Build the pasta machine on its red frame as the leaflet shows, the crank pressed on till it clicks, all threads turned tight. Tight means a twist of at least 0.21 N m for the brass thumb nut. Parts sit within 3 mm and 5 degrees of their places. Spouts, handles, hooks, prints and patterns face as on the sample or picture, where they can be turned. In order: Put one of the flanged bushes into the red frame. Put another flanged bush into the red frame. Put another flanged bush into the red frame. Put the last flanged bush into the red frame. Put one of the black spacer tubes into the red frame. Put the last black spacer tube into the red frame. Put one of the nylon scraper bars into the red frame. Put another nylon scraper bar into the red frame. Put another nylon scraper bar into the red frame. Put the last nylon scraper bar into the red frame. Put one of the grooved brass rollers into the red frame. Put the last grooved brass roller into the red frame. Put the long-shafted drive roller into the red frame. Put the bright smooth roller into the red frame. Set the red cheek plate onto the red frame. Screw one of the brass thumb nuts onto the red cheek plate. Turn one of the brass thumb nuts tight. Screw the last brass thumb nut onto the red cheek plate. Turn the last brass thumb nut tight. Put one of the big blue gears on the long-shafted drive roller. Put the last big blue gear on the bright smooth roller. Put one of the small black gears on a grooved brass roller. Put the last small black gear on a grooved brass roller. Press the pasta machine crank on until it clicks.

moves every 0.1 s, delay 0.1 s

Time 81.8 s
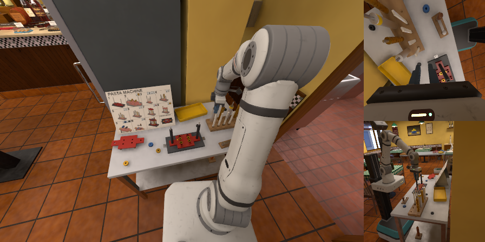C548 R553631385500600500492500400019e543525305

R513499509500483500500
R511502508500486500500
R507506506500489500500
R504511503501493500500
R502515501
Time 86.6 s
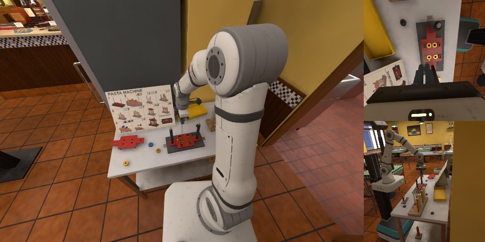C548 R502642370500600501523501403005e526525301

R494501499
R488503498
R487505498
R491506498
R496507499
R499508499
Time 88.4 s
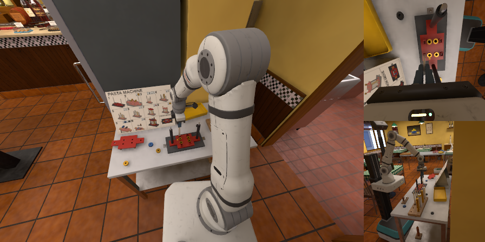C548 R497649369500600501523501403005e523527306

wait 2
R500501500
R500500500
hold
R500500500500500500510
R500500500500500500508
hold
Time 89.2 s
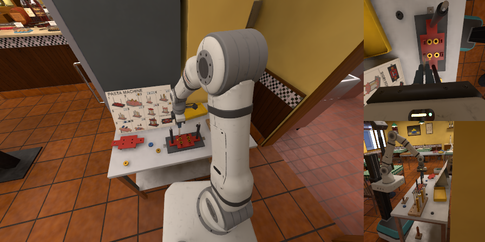C548 R497649369500600501523501403013e523527306

hold
R500498500500500500509
R500491500
R500482500
R501476500
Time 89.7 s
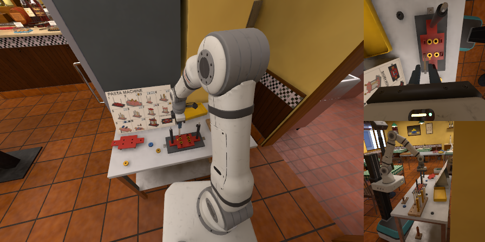C548 R497647369500600501523500403022e523527305

R503474501500500500497
R514478505
R528484509
R543490514
R552493517
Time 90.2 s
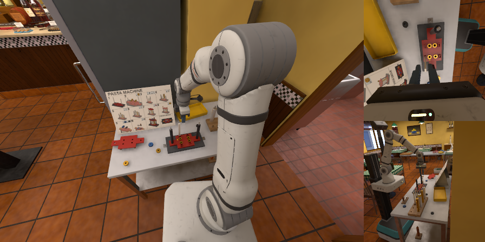C548 R508636373500600501522501403019e529524299

R556495518
R557495518
R557495519
R557494519
R557494518
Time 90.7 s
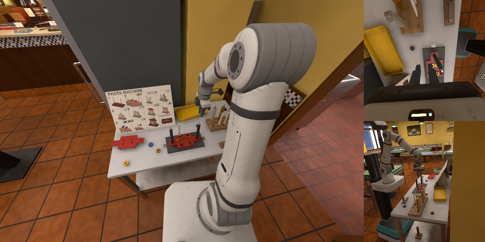C548 R536634382500600500522500403019e538525303

R557494518
R556495518
R554496518
R546499515
R537502512
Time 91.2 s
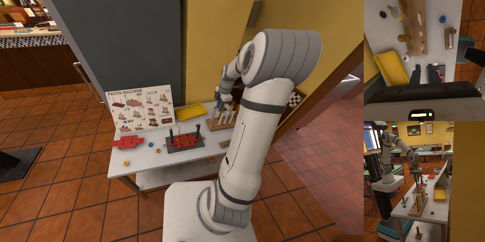C548 R561631390500600500522500403019e545527309

R522509507
R510514503
R502512501
hold
hold
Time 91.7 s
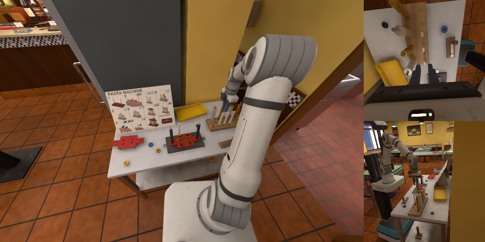C548 R569636393500600500522500403019e550531314

hold
hold
R500508500
R500516500
R500525500
R500527500
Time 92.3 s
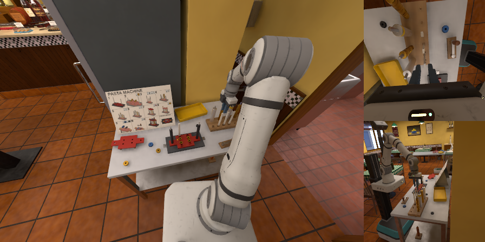C548 R569640393501600500522500403019e550531316

R500524499
R500517499
R500509500
R500503500
hold
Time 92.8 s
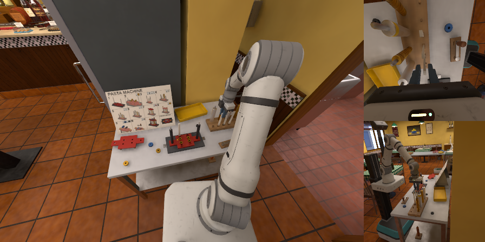C548 R569649393501600500523500403019e552535321

R500499499500501500481
hold
hold
hold
hold
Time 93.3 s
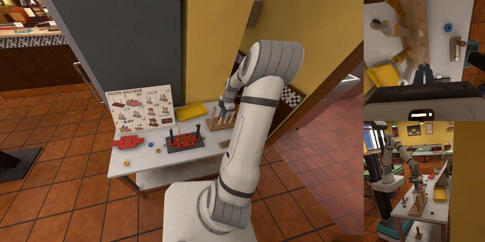C548 R569649393501600500522500402005e552534320

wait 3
R500489500
R499479500
R494473498
R486477494
R472484488
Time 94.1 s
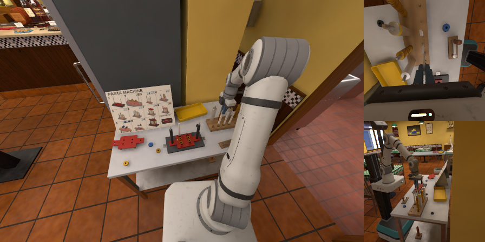C548 R568641392501600500522500402005e550532317

R459492483
R450497480
R447498479
R447497478499499501500
R448497478
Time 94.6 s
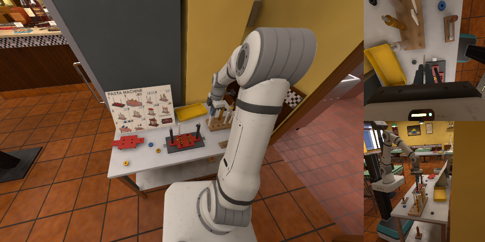C548 R543638382501600500522500402005e540526306

R448497477
R449497475500500500500
R451497471
R455497466
R461497462
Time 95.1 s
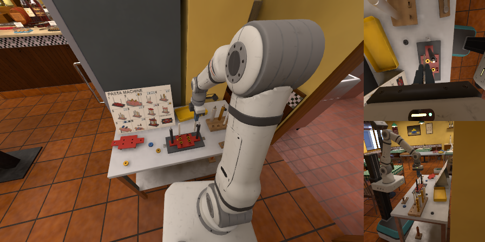C548 R518637368501600500522500403005e533522295

R466498460
R474502464
R483507472
R491513484
R497515493
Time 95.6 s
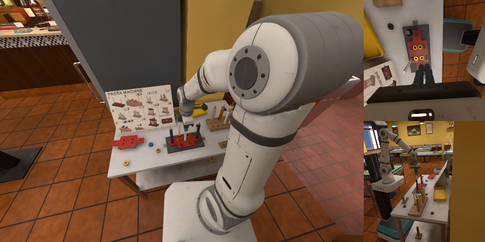C548 R506639353501600500522500403005e531520286

R499511499
hold
hold
hold
hold
R494501498
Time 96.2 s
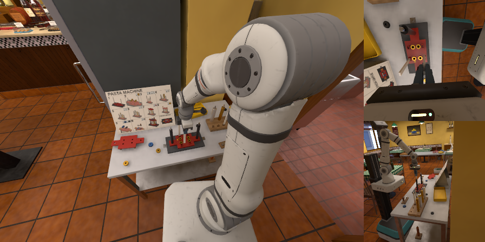C548 R506641352500600500522500403005e530520288

R488503497
R488505497
R492506498
R496507499
R499508499
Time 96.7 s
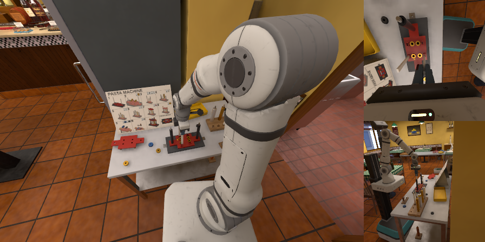C548 R502643351501600500523500403005e529521289

R500508500
R500506500
R500505500
R500504500
R500503500
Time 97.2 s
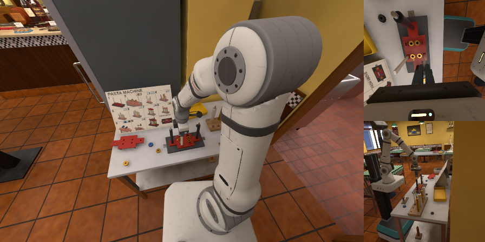C548 R502647351501600500523500403005e527521292

hold
hold
hold
R500504500
R500507500
R500506500
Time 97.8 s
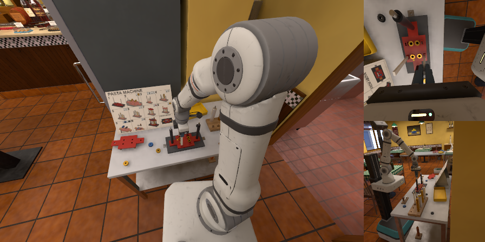C548 R502648351500600500523500403005e527522293

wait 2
R500501500
R500500500
hold
R500500500500500500510
R500500500500500500508
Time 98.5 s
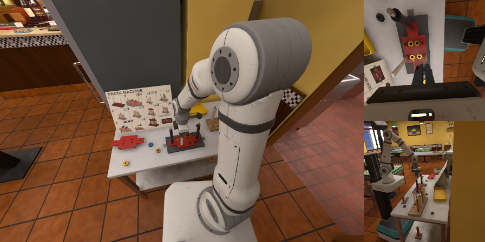C548 R502649351500600500523500403005e527522293

hold
hold
R500498500500500500509
R500492500
R500484500
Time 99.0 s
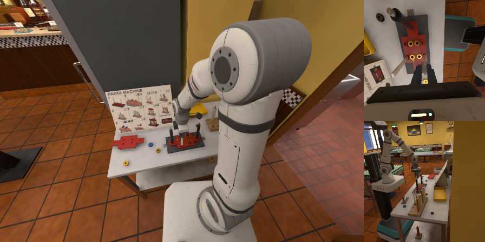C548 R502649351500600500523500403013e527522293

R500478500
R501474501
R507471504
R515469509
R529476516
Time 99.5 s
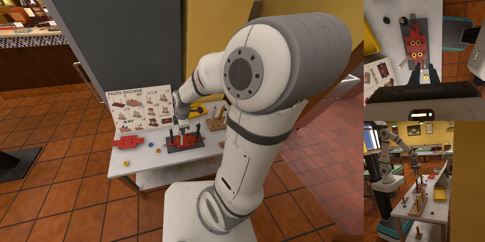C548 R503637352500600500522500403022e531519284

R540486522500500500497
R547494527
R549496528
R549497528
R549497527
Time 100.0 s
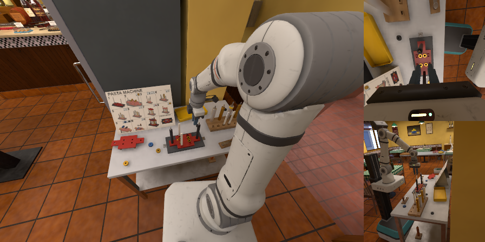C548 R524630364500600500522500403019e536520289

R549498527
R550497528
R550497528
R550497528
R549497528
